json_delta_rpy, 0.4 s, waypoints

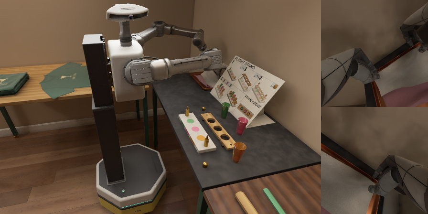R 768 115 54, 0 0 -100, 100 -3 0, 16, tips 15 28 134, 16 73 136, 7 47 80, -11 44 71. L 738 290 104, 0 0 -100, -100 3 0, 0, tips 17 -43 135, 18 -56 136, 7 -48 68, -11 -46 60. Base. Camera -52 -1067 670, 23 81 -54, 96 -27 0

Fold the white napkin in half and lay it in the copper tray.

{"right": {"position": {"x": 0.8, "y": -0.3, "z": -19.5}, "rotation": {"roll": 0.1, "pitch": -0.3, "yaw": -0.1}, "grip": 0.12, "thumb": {"thumb_x": 0.5, "thumb_y": 3.0, "thumb_z": -0.5}, "index": {"index_x": 0.0, "index_y": -3.1, "index_z": -0.5}, "middle": {"middle_x": -0.1, "middle_y": 0.0, "middle_z": 0.1}, "ring": {"ring_x": 0.0, "ring_y": 0.0, "ring_z": 0.1}}, "left": {"position": {"x": -0.1, "y": 0.1, "z": 0.2}, "thumb": {"thumb_x": 6.7, "thumb_y": -45.0, "thumb_z": -27.0}, "index": {"index_x": 10.3, "index_y": 44.4, "index_z": -30.0}, "middle": {"middle_x": 0.0, "middle_y": 0.1, "middle_z": 0.2}, "ring": {"ring_x": 0.0, "ring_y": 0.2, "ring_z": 0.3}}, "base": {"forward": 0.1, "left": 0.1, "turn_left": 0.0}}
